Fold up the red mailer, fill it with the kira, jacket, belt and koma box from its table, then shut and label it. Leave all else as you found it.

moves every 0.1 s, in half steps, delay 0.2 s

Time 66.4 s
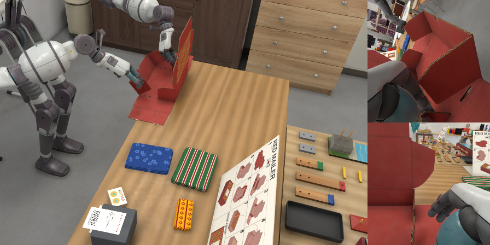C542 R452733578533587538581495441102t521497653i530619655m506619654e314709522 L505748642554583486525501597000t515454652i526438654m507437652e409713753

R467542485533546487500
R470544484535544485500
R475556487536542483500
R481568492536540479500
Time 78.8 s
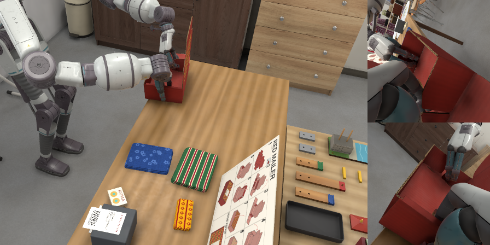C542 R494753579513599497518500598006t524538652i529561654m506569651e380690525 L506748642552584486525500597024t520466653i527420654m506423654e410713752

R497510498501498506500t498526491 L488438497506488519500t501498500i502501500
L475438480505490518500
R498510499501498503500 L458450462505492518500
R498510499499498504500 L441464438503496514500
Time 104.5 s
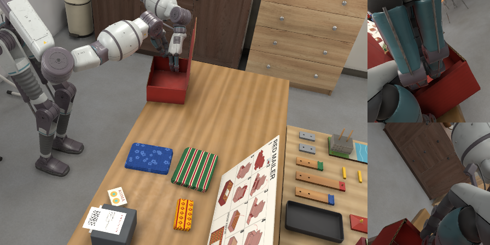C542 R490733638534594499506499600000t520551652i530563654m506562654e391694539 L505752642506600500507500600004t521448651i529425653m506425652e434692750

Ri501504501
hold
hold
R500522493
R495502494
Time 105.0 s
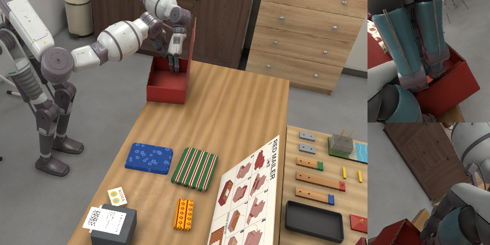C542 R490734638534594499506498600000t520548652i530562652m506563654e391694539 L505753642506600500507500600004t521448651i529425653m505425652e434692750

R484472484t501501499i501504502
R477442470498498499500t501501499
R474434439t501506498i500497499m500498499 Li501513496
R471454415t502517494i499489495m500495497 L501510498500500500500
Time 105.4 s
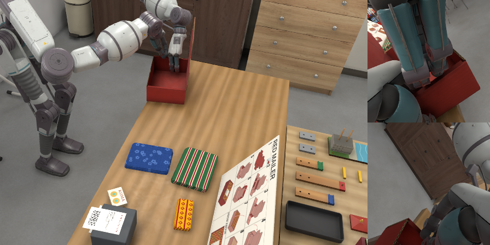C542 R489733637533594498506500600000t520549652i531566654m506563654e390694537 L505753642505600500507500600004t521449652i529425653m505425651e434692750

R471468400501502503500t504527489i498482492m501491496 L499510497500500490500
R470470399503506502500t503520492i499487495m501494497 L498510496499498477500
R466468401505516503500t502511495i499492497m500497498 L495510497497498469500
R464470405507526505500t501503498i499497499m499499499 L493508495498498467500
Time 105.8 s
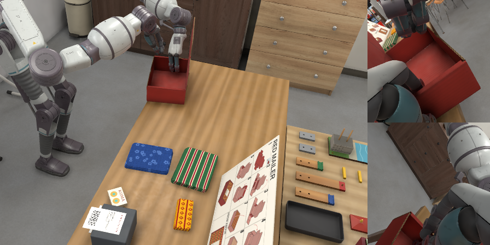C542 R483721622534594498506500600000t520554651i531564653m506562653e383688525 L505753642508600499507500600004t521449652i531425653m505425651e433692751

R465474413508534506500t500496501i499502501m499501501 L500508490499498470500
R470480424513540506500t500496501i500502501m500502501e423480450 L509506484499500477500t502477490i499511496m501511494
R472484435514544505500 L524504473499502487500
R475484441514544505500m500501500 L536504462499504494500
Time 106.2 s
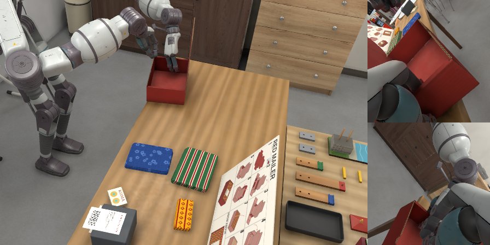C542 R476714602532595497522496597000t520552651i531565654m505562653e368684512 L505753640528596499506500600004t521450652i531426653m505425652e429694756

R473490448513544506500t501510496i499493497m500496498 L541506455
R476488447513544506500t503522491i499485493m501492496 L541504455
R476486447514544505500t504527488i499482491m501491495 L541502458501502498500
R474486446512544503500t503519492i499488494m501494497 L543502459501504498500
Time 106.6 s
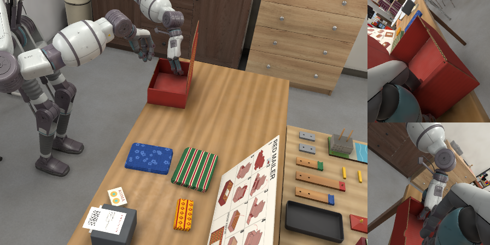C542 R470711590527596497551488585000t520551651i531566654m505563654e354681504 L512753634533594497508500600004t521450652i530427653m505425652e432694749

R473486448511544505500t501510496i497494497m500497498 L541502458499504497500
R473486448513542506500t500501500i496501501m500499500 L541502455
R476486447514542505500t500494502i498503502m500502501 L542504456499502497500
R474486446512544503500t500493501i500503501m500502501 L542502456499504497500
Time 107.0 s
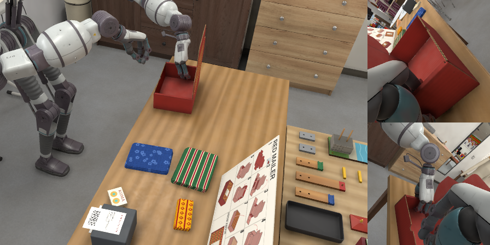C542 R465707579523597498575484564000t520557649i533563653m506562653e342679500 L521753625533594497510500599004t521450652i530426653m505425652e437694737

R475488449511542505500t500494501 L541502458
R475488451511540505500i500501500 L538502458501502498500
R481490458509534504500t501504499i499497499m500498499 L531502468500502500500
R484492467508528503500t502517495i498489496m500494498 L523502477
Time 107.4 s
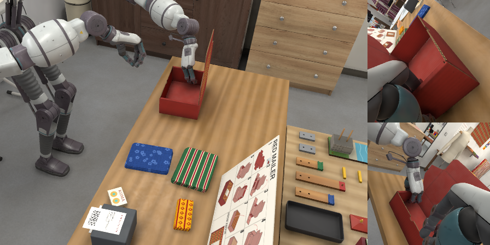C542 R459704568519598501591482537000t520551651i532567654m506564654e331676497 L529753616533594496513500599004t520450652i530427653m505425652e442692725

R489496480505516503500t501493502i499501501m500501501 L511504491
R496498495502506501500t500493502i500501501m500502501 L503502495499500497500
Rt500495502 L500502500
Rt500499501i500499500 Lt504477491i499510497m501512494
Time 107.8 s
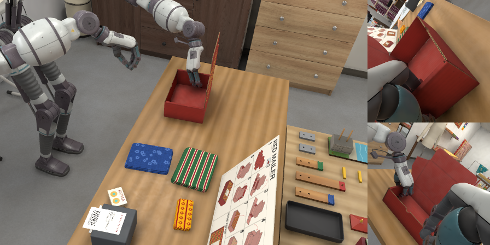C542 R456702561517598503597483518000t520553651i531565654m505563654e325673495 L534753611533594495514500599004t520450652i530426653m505425652e445690717

hold
Rt501502501i499499500
R498500499
R497500501t501503500
Rt501507498i499494498m501497499
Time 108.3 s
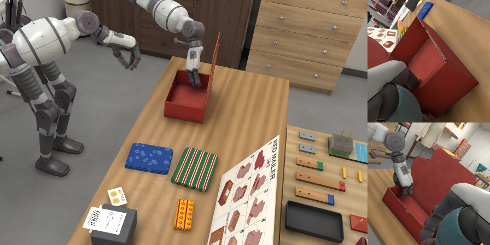C542 R456702561517598503597483517000t520547653i531566655m505565655e325674495 L534753611533594495514500599004t521450652i530426653m505425652e445691717

Rt503519492i499486494m501493496
Rt504529487i499479490m501490494
Rt503522491i499484493m501493497
Rt503513495i501489496m500497499 Lt502488496i500505499m501506497
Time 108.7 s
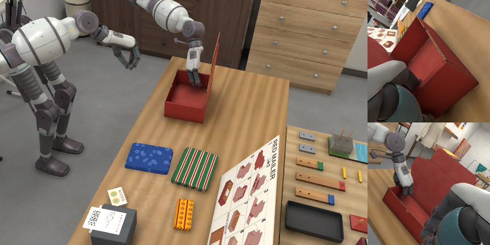C542 R455702562517598503597483517000t521551652i530564655m506562654e325673495 L534753611533594495514500599004t521450652i530426653m505425652e445691717

Rt502506497i503495498m500500501 L500500500t500499500i500501500m500501500
Rt501498500i501500500m499502501 L500498500t500501500i500499500m500499500
Rt500497500 L502498501
L502494501t500500499i500499500m500499500
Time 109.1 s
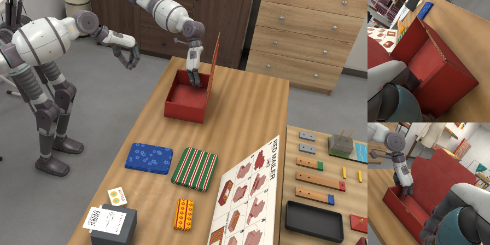C542 R455702562517598503597483517000t521552652i531563654m506561653e325673495 L534753611533594495514500599005t521451653i530426654m506424652e445691717

Rm500501500 L500486500t500500499i500499500m500499500
Rt501505498i500497498m500499499 L494466501499500497500t500505500i500495500m500495500e508488520
Rt502517493i499489495m501495497 L491438503499500494500t501515500i500488500m500488501
Rt504527488i499483492m501491496 L481412506499500494500t501518501i500488501m500487502
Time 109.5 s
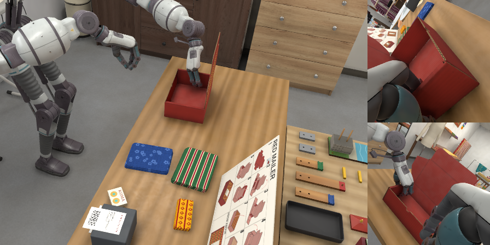C542 R455702561517598503597483517000t520549652i531564655m505563654e325673495 L534752611534594495514500599009t520452652i530424654m505422652e445690718

Rt503520492i499487495m501494497 L469400510499500497500t501512501i500493501m500492502
Rt502511496i498493497m500497499 L457406524499496502500m500498501
Rt501502499i496500500m500499500 L447420541495488507500i500502500m500502500
Rt500495501i498503501m500502501 L440438563492480512500m500503500
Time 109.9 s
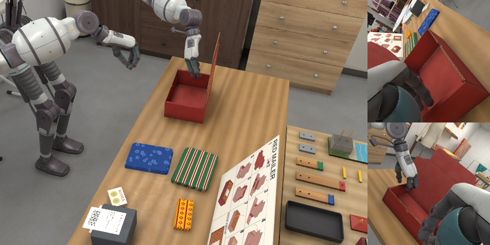C542 R455702561517598503597482517000t520554650i535560653m506561653e325673495 L531736612537593495514500599037t521468653i530412654m505410654e446686726

Rt500495501i500503501 L435452577490476515500i500502500
L435460584489474516500m500503500
L434464586488472518500e454494602
Rt501504499i499496499m500499499 L434466586489472519500
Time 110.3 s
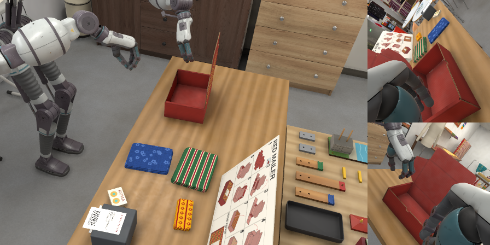C542 R455702561517598503597483517000t519551651i531564654m506563654e325673495 L519721623533594495501505600036t521469653i530414654m505412654e442685743

Rt503516494i499488495m500495497 L434464586489472519500
Rt504527489i498481491m500491495 L434466586490472518500
Rt504523490i498485492m501492496 L434464586489472516500
Rt502514495i496492497m501496498 L435464584489472516500
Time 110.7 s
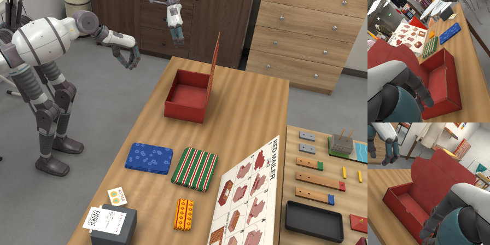C542 R455702561517598503597482517000t520551651i531563654m506563654e325673495 L504714640523597492481512597035t521469653i530414654m505414654e432684763

Rt501501500i495502501m501498500 L435466584488474518500
Rt500494502i498504502m500500501 L442470574490476518500
Rt500490503i500505502m499501501 L451476564493480514500
Rm499502501 L468482543496486509500
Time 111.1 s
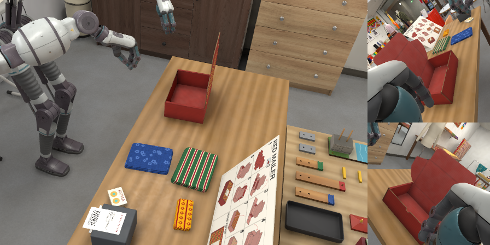C542 R455702562517598503597482517000t519559648i532560653m506563654e325673495 L491706656514598488461517591035t521469653i530415654m505414654e419679783

Rt500490502i501504502
L498500503
hold
Rt501510497i499492497m500496498
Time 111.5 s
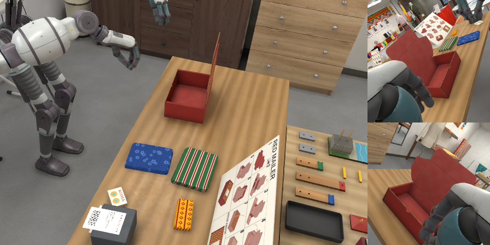C542 R455702562517598503597482517000t519552650i533565655m505564655e325673495 L483702666510598485451518585035t521469653i530415654m505414654e411672793

Rt504522492i498484493m501492496
Rt505527489i496482491m501491495
Rt504520492i497487493 L499498502
Rt503511496i498493497m501496498
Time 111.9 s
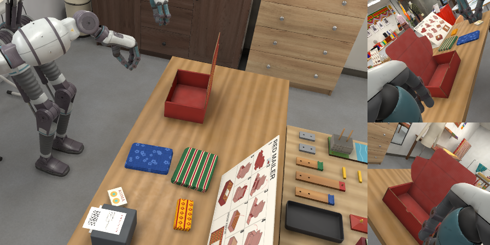C542 R455702561517598503597483517000t519554649i533561654m504563654e325673495 L483702665509599485451517585035t521469653i530415654m505414654e411672793

Rt502503499i500497499m501499499
Rt501495501i498503501m501501500
Rt500491502i498505502m500502501
Rm500501501
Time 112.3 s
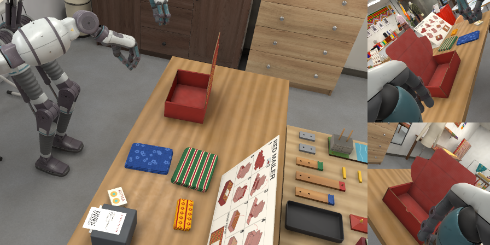C542 R455702561517598503597483517000t519557649i534560653m504563654e325673495 L483702666509599485451517585035t521469653i530415654m505414654e411672793

Ri500503501 B501498500
Rt501503499i500497498m501498499 B501495500
Rt503516495i499488495m501494497 B502491500
Rt505527490i498482492m501491495 B503487500
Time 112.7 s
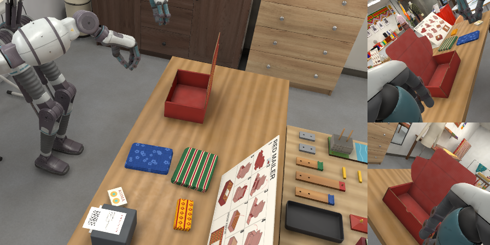C542 R455702561517598503597483517000t519549650i532565655m504565655e325673495 L483702666509599485451517585035t521469653i530415654m505414654e411672793

Rt504522491i498485493 B504483500
Rt502512496i496493497m501496498 L501500498 B505479500
Rt501500500i496502501m501498499 B506476500
Rt500493502i497506502m501500500 B507473500
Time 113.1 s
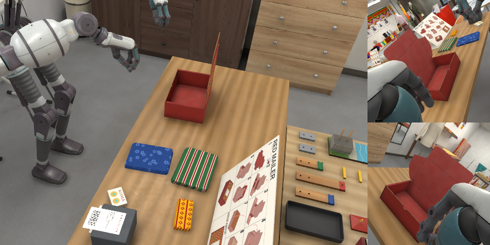C542 R455702557517598503597483517000t520561648i535556652m504562653e325673490 L483702661509598485451517585035t521469653i530415654m505414654e411672788

Rt499489503i499506502m501501500 B507470500
Rt500489503m500501501 B508468500
Rt499489503i501504502 B509466500
Ri501504502m500502501 B509463500
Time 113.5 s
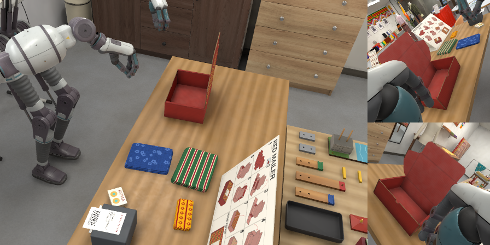C542 R455702546517598503597483517000t519559648i532561653m505563654e325673479 L483702650509598485451517585035t521469653i530415654m505414654e411672777

Rt499489502i502505502m500502501 B509461501
B509460501
Rt500501499i500497499m500499499 L498500499 B510460500
Rt503516495i498489495m501494497 B510459500
